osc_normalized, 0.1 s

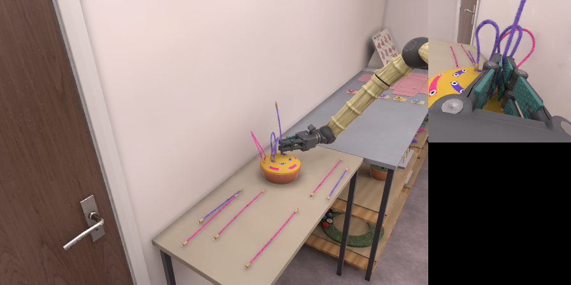R 850 -289 126, 53 85 2, 85 -53 1, 6. Base. Camera 281 865 847, 56 -68 -48, -79 -61 -8

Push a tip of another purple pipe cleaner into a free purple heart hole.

[0.000, 0.003, 0.024, 0.000, 0.000, 0.000, 1.00, 0.000, 0.000, 0.000]
